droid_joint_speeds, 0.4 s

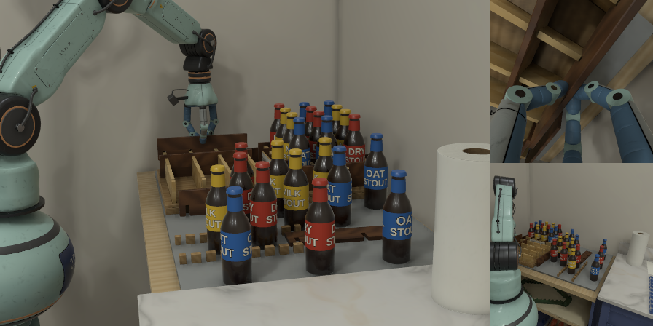R joints -43 40 77 -4 60 -45, 434 405 117, 0 -1 -100, -1 100 -1, 3, tips 0 -12 145, 5 6 143, -5 6 143. Torso joints 317. Base. Camera 226 -1387 511, 17 95 -25, 98 -18 -3

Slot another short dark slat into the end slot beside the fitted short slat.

[0.01, 0.08, 0.04, -0.01, -0.13, 0.01, 0.85, 0.000, 0.000, 0.000, 0.000, 0.000, 0.000, 0.000, 0.000, 0.000, 0.000, 0.000, 0.000, 0.000]
